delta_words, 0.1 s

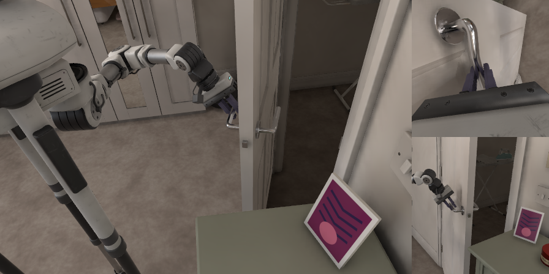R 37 555 730, 56 81 -16, -80 58 15, 16. Camera 1523, -7 66 75, 99 10 0

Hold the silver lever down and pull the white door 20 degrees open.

R right 0 tipaway 0 close 15
